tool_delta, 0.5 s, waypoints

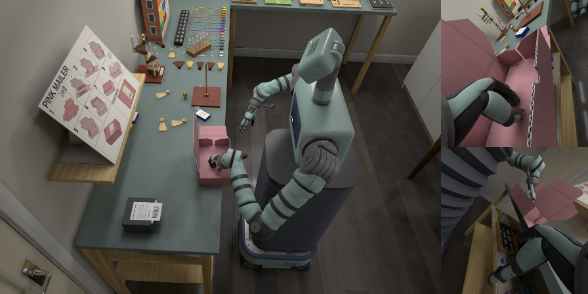R 169 1213 1119, -15 97 -19, -59 -24 -77, 81, tips 20 -6 105, 18 89 104, 4 90 105. L 13 1178 830, -1 100 1, 72 1 -70, 15, tips 14 -28 103, 17 -55 104, 4 -56 104. Base. Camera 2042, 2 78 63, 100 -2 0

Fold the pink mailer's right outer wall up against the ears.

R500500500500500500443t528592459i505531478m500538481 L500502509498500500520t499513502i501494502m499494502 B500500500
